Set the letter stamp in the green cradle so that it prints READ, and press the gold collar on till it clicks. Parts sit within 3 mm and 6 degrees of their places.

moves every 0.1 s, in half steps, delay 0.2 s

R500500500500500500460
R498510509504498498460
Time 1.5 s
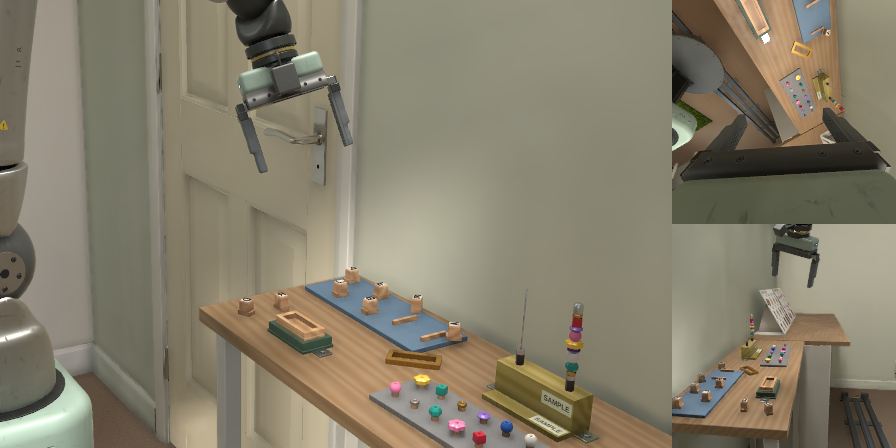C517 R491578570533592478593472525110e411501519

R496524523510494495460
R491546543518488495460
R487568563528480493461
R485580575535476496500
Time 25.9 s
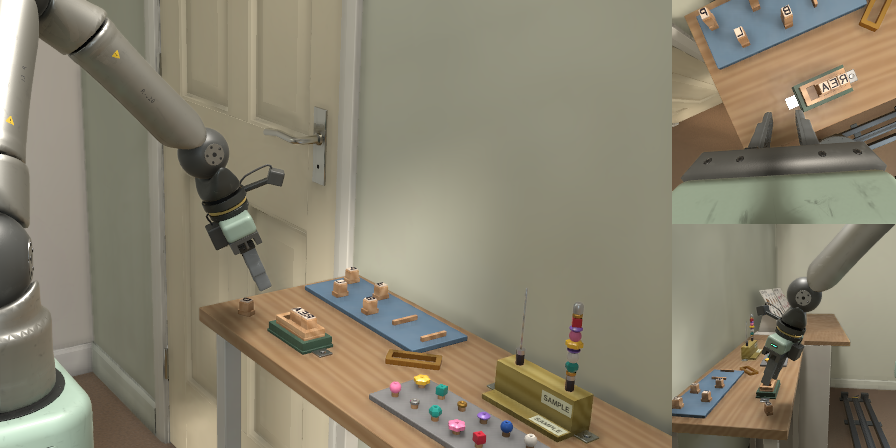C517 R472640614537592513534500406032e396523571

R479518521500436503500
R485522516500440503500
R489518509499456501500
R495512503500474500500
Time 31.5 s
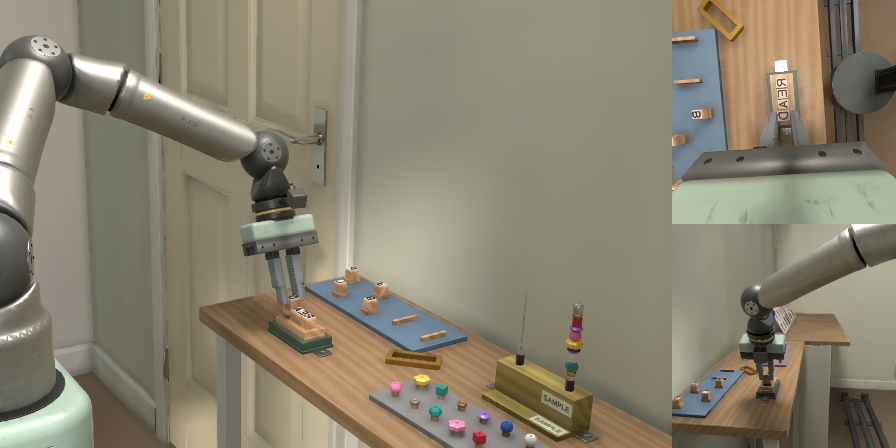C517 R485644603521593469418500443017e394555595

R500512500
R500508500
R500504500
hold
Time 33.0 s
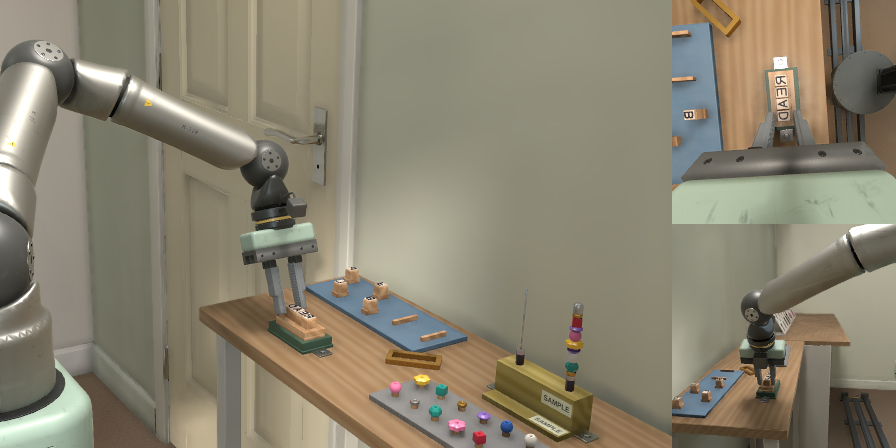C517 R485647603521593469418500443026e394556595

R537474482501446499533
R548486476500436500500e528444469
R552494474500432500500
R554498475500432500500
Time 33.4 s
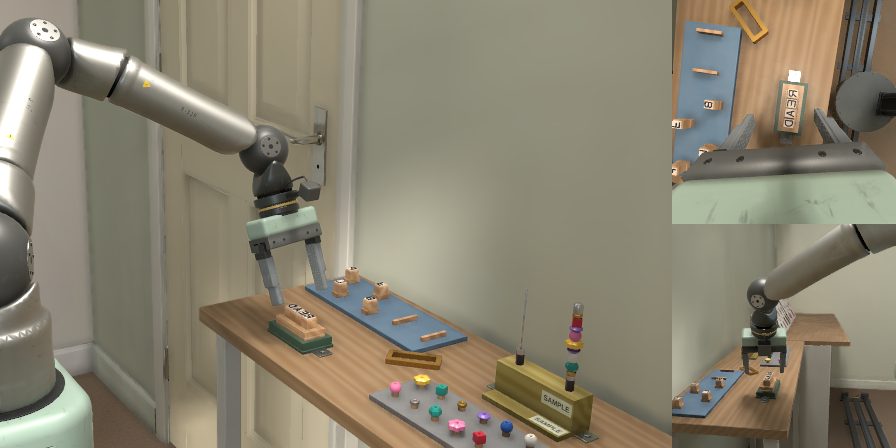C517 R490640601529593476436500423095e395547591

R554498475499432499500
R554500475501432499500
R552500474501432499500
R554500473500432500500
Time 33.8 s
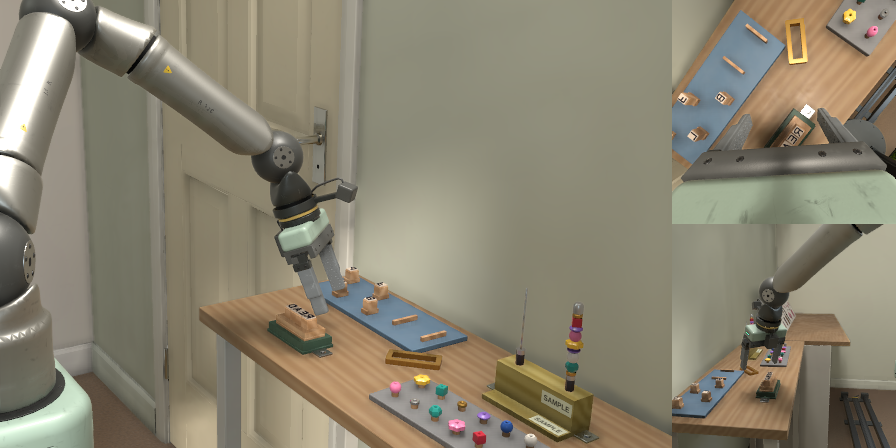C517 R502639595537592493483500402095e408533581

R550498477500434500500e600464415
R550498477500438500500e589478421
R548500479500438500500e590488417
R550502477501438499500e588496412
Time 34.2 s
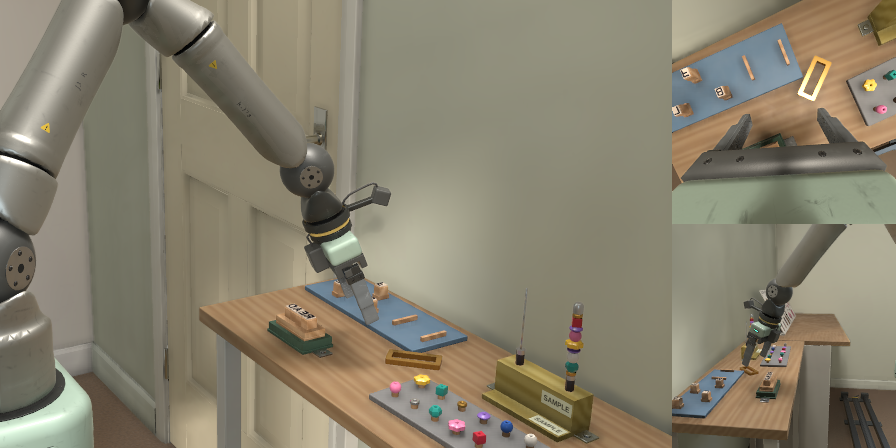C517 R514639590536592513533500406095e431522562

R549506474501436499500
R550512477500434500500
R545524479501434501500
R534534482503438500500
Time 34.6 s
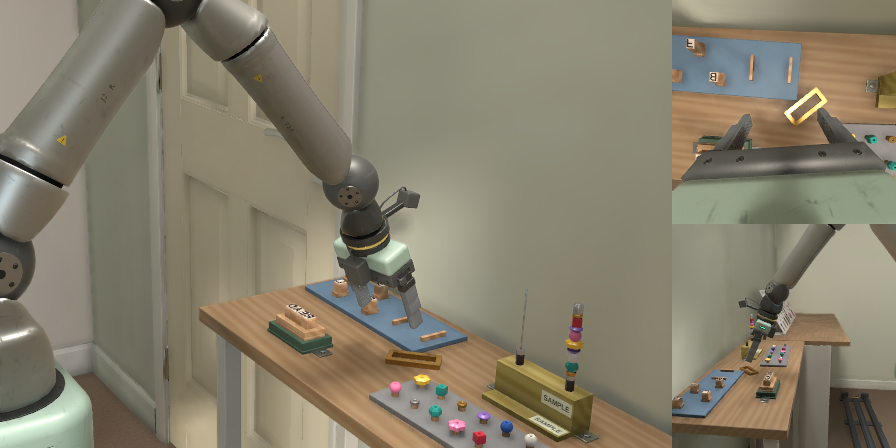C517 R524640585527592528572500431095e450521544

R522534487501450499500
R510526495500466500500
R501516499500482500500
R499506499500494500500
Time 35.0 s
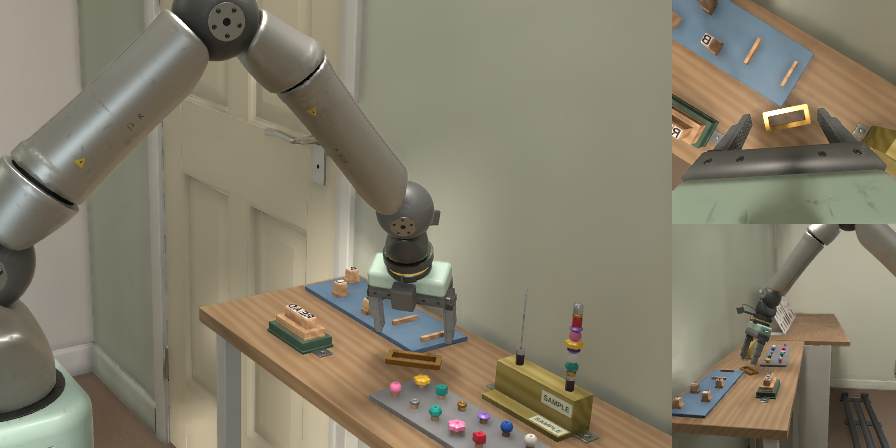C517 R532646581512592538595500470095e466529532

R500500500
hold
hold
R500506500
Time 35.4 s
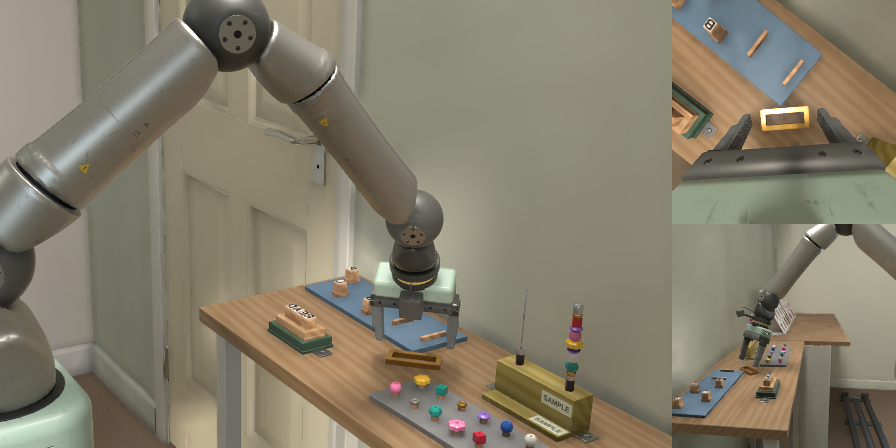C517 R532648581509592539598500478095e468531531

R500518500
R500524500
R500526500500500500492
R500520500
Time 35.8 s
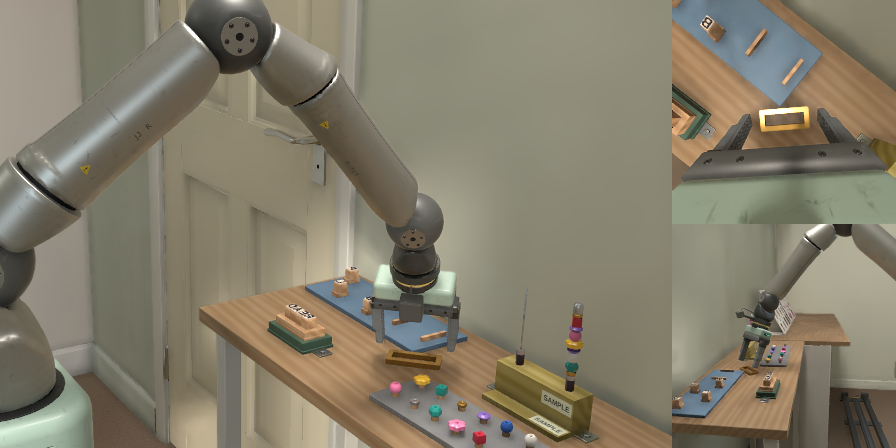C517 R532650581509592539597500478095e469532531

R500514500
R500508500
hold
hold
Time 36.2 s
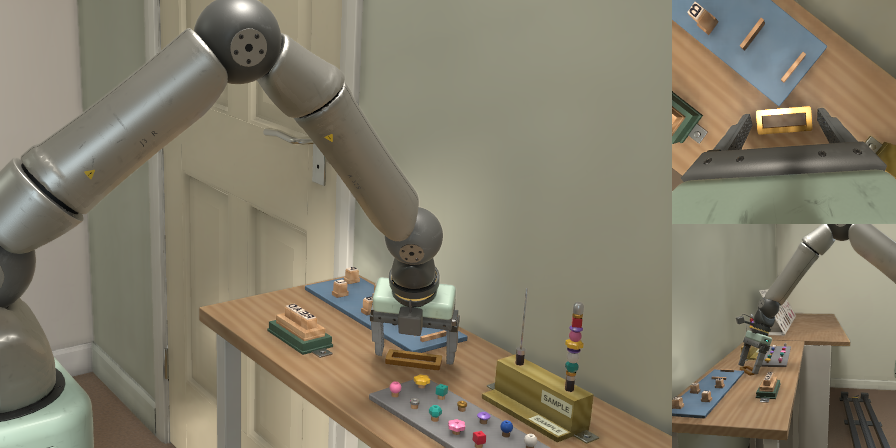C517 R532654581509592539597500478095e471534531

R500498500501500499478
hold
R500500500500500500500
hold
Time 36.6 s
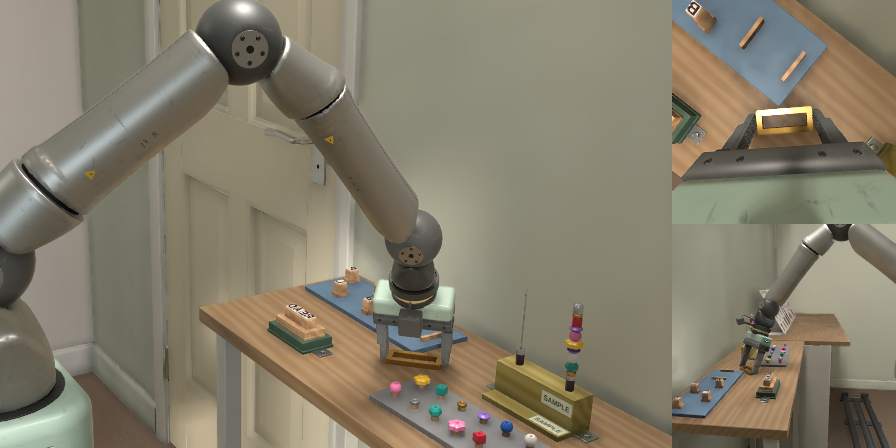C517 R532655581509592539597500478080e471534531

hold
hold
R500490500
R497476500500502500500
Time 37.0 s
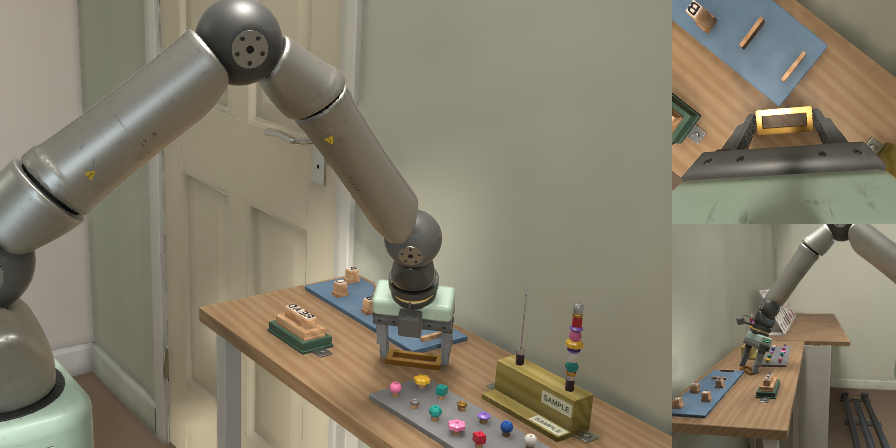C517 R532655581509592539597500478080e471534531

R483448507500516500500
R465428515500532500500
R434436527500542500500e409434537
R407464538499546501500
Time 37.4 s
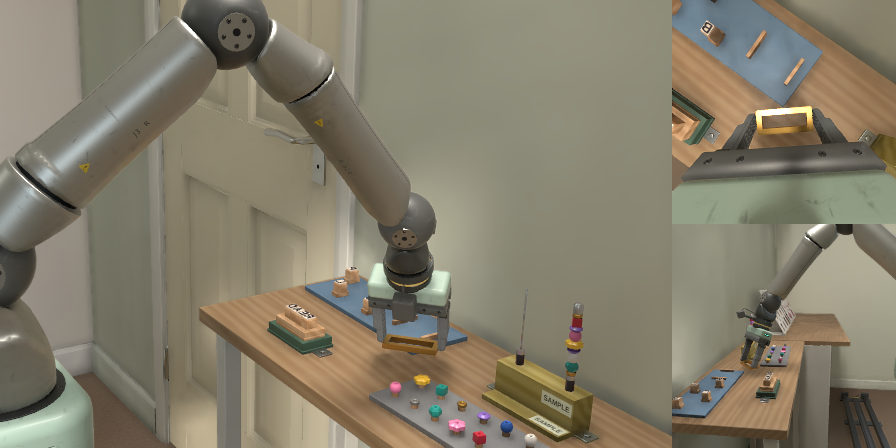C517 R530647582512592538595500469080e467530532

R394486545499548501500
R391498545500548500500
R398502540500544500500
R407504538499540501500e407490559
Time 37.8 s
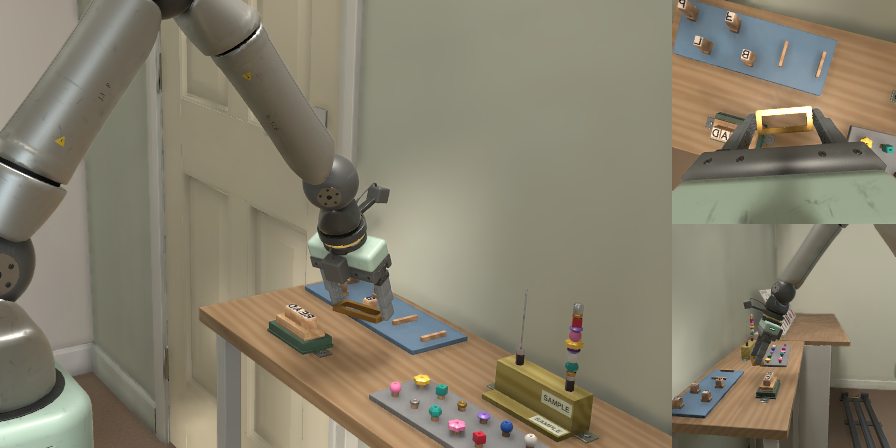C517 R510640590525592531579500438080e447518541

R429508528499530501500
R456510520500520500500
R478508510500512500500
hold
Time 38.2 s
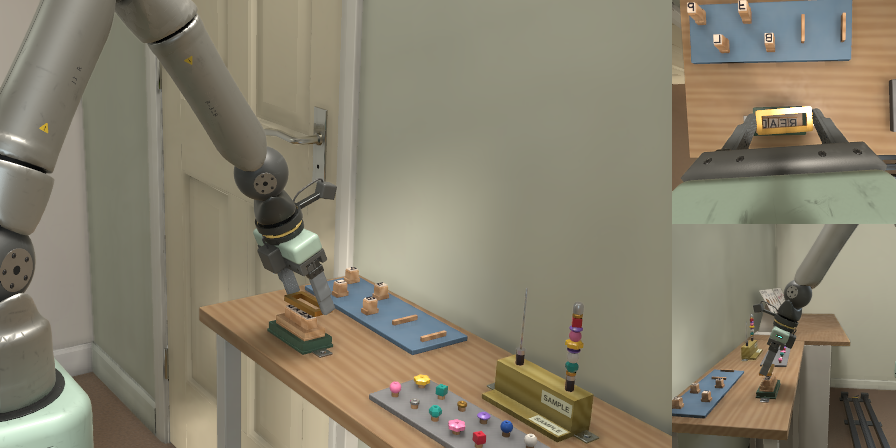C517 R492641597532592524560500420080e428515553

hold
hold
R500506500
R500512500
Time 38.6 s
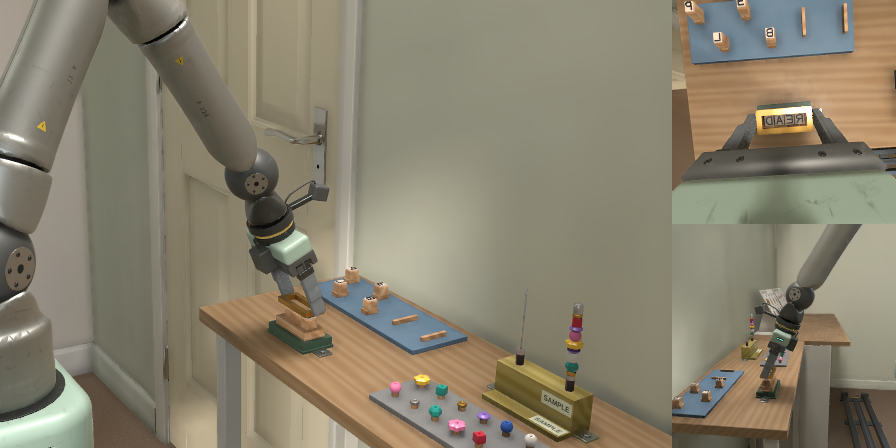C517 R490641598533592522557500418080e424515556

R500516500501500501500
R500516500
R501516501
R500516500
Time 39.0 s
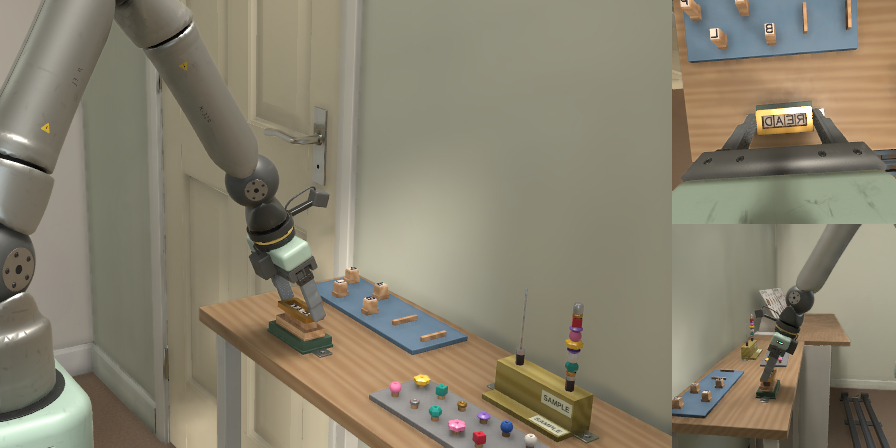C517 R490644598532592523557501418080e427516556

R500516500
R501516501
R501516501
R503522503
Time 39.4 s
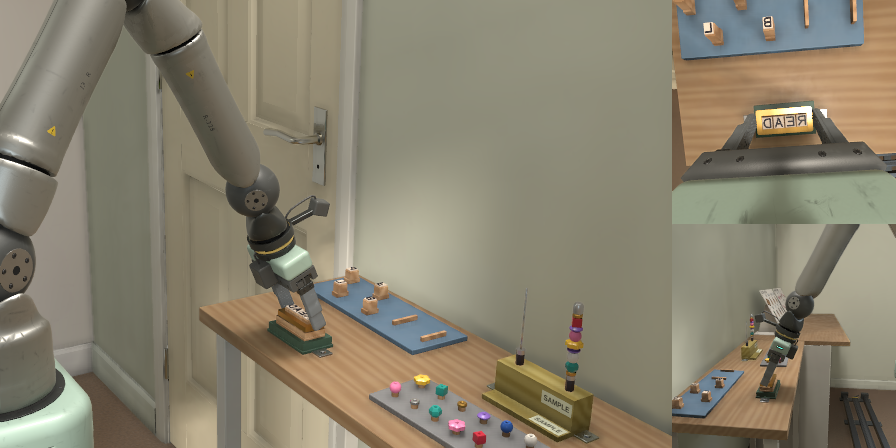C517 R490647598532592523557501418080e430518556

R503526503
R504528504
R504528504
hold
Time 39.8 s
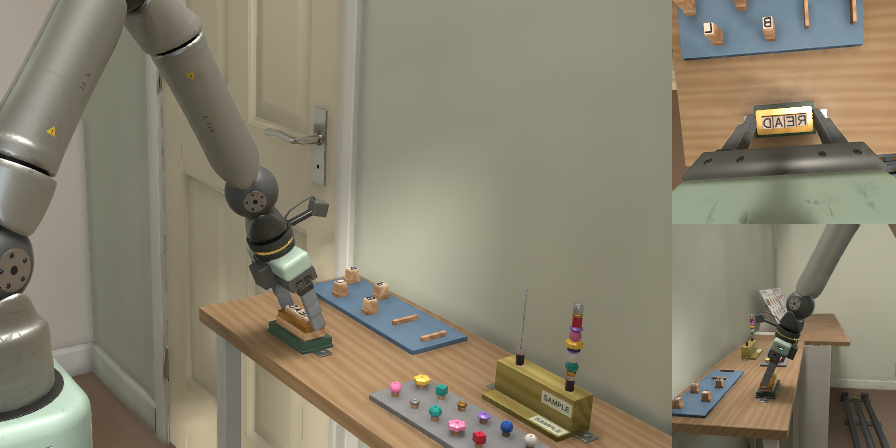C517 R490648598533592523557501418080e431518556

hold
R503520503
R501510501
R501502501
R500496500
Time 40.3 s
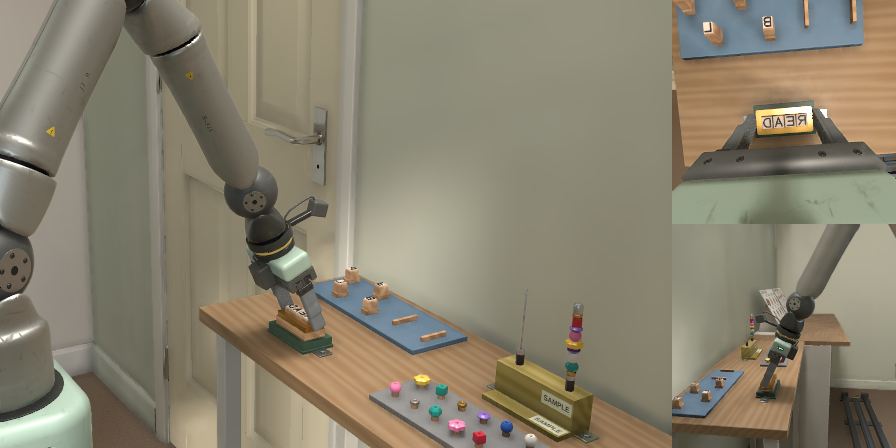C517 R490648598533592523557500418080e430518556

hold
R500496500
hold
hold
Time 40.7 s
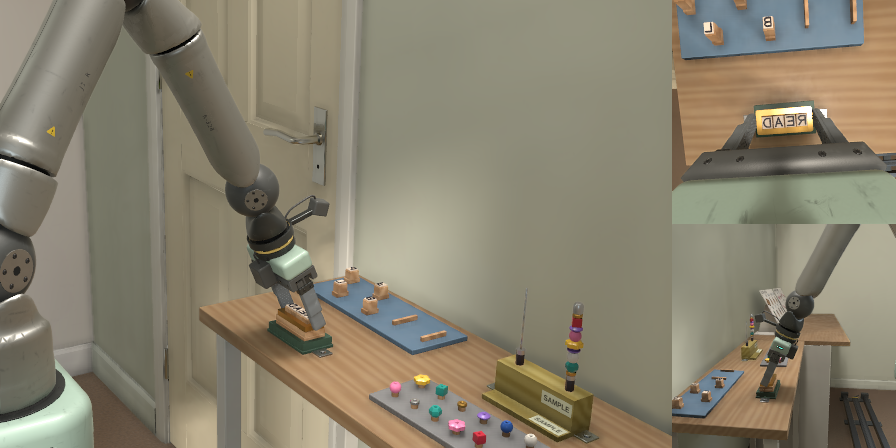C517 R490647598532592523557501418080e430518556

R500502500
R500506500
hold
R501502499500500500515
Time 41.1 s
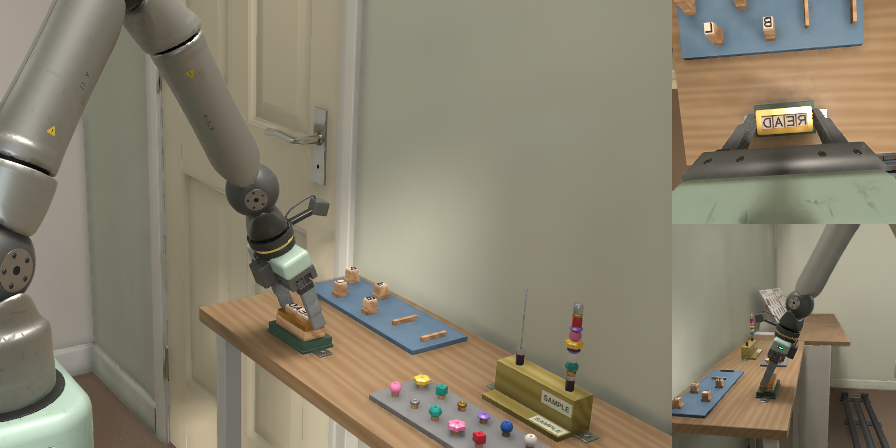C517 R490647598532592523557501418080e430518556

hold
hold
hold
R499496501
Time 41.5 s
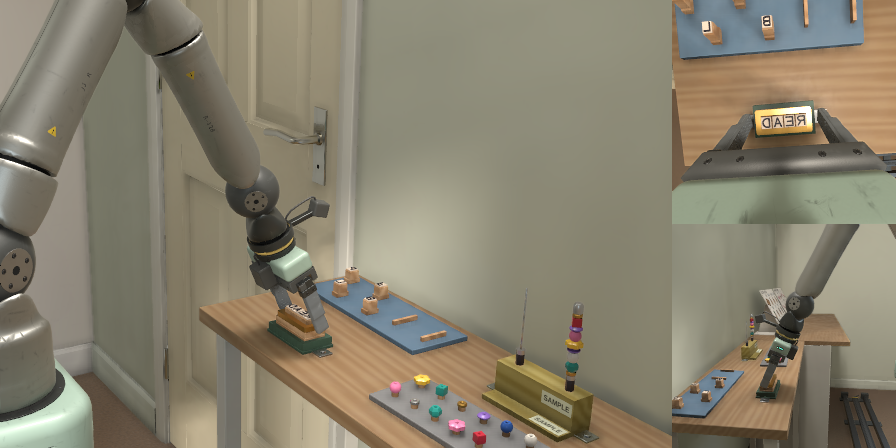C517 R490648598532592523557501418095e430518556

R499478501
R499454499
R493424493
R489404488
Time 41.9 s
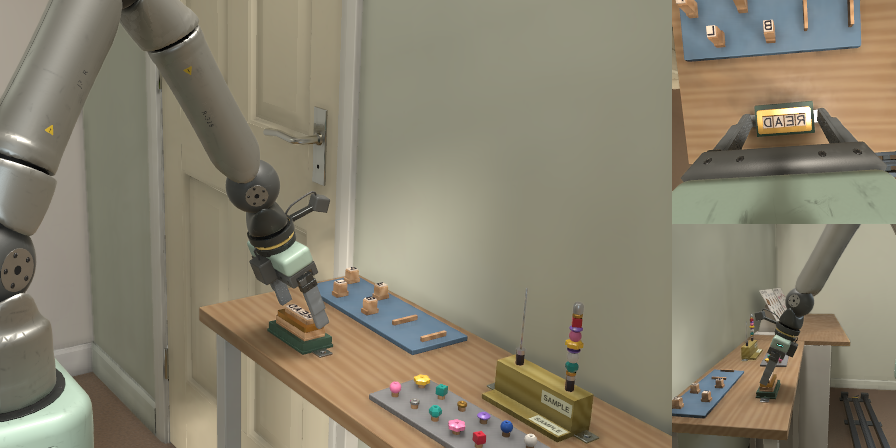C517 R490644598532592523557501418095e429517556

R488420487
R491452489
R496478496
hold
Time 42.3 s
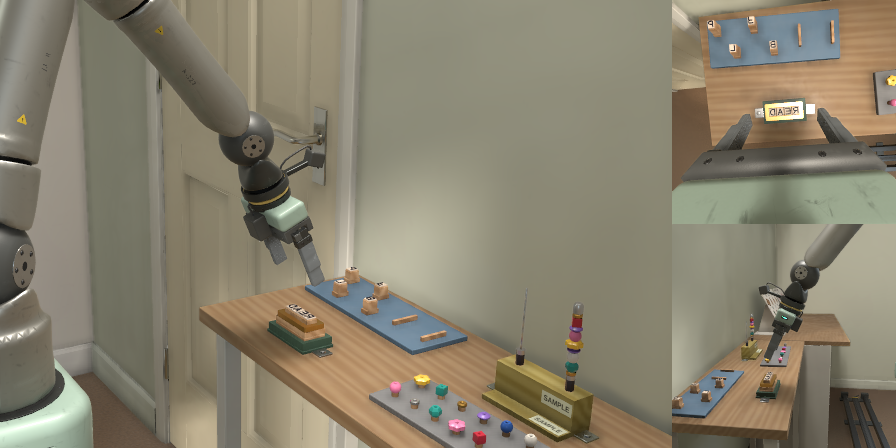C517 R488627596532592523557501418095e415510549

hold
hold
hold
hold
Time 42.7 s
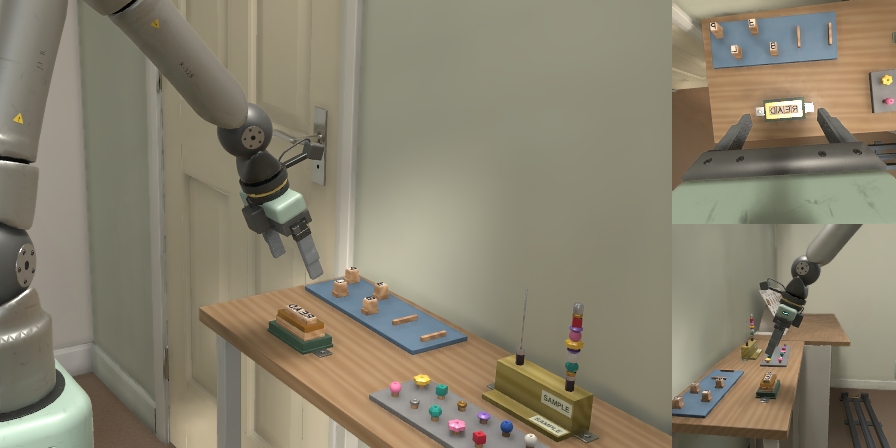C517 R488625596532592523557501418095e413509547

hold
hold
hold
hold
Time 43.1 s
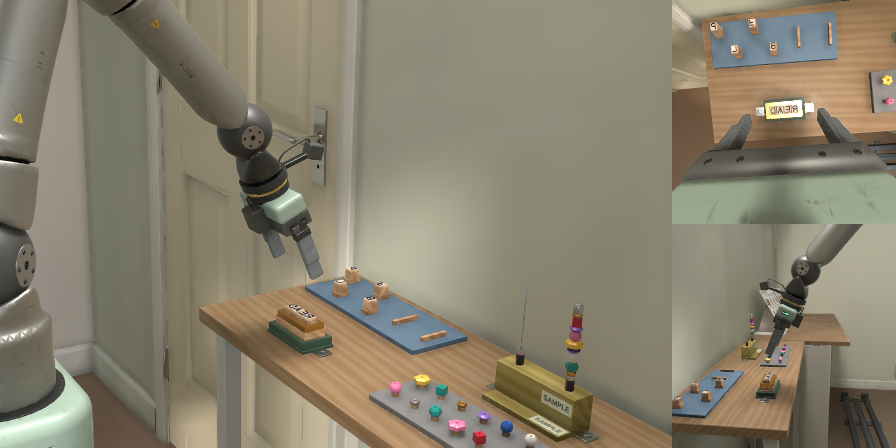C517 R488625596532592523557501418095e413509547

hold
hold
hold
hold
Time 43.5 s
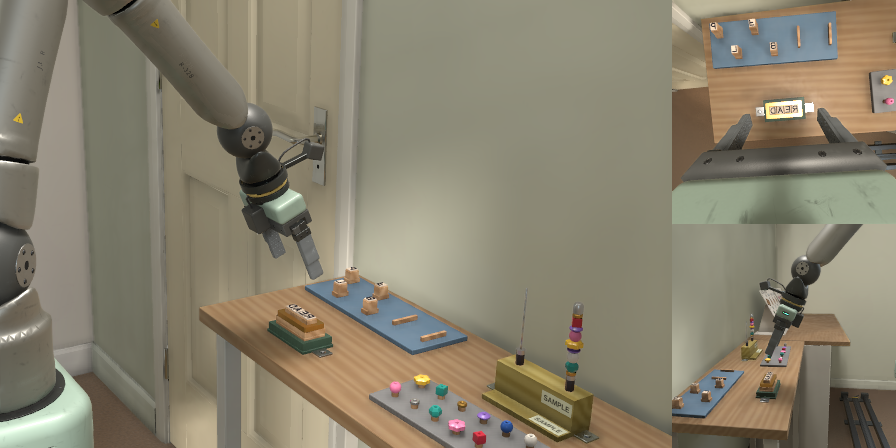C517 R488625596532592523557501418095e413509547

done
